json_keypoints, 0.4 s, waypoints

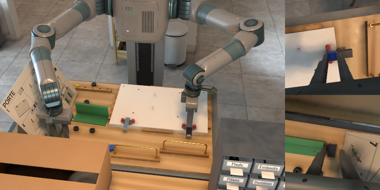R 788 -248 848, -1 0 -100, 0 -100 0, 39. L 636 291 872, 0 1 -100, 100 1 0, 25. Base. Camera 1726 241 1935, -76 -11 -65, -14 99 -1
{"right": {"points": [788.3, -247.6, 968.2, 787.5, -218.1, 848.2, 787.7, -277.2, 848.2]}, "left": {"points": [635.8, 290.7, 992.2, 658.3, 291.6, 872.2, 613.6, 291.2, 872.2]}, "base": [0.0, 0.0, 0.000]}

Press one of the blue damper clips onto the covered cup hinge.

{"right": {"points": [786.2, -246.3, 950.9, 785.5, -216.8, 830.9, 785.7, -275.9, 830.9]}, "left": {"points": [635.9, 290.5, 995.3, 646.4, 291.4, 875.4, 626.2, 291.2, 875.3]}, "base": [-0.1, 0.1, 0.000]}
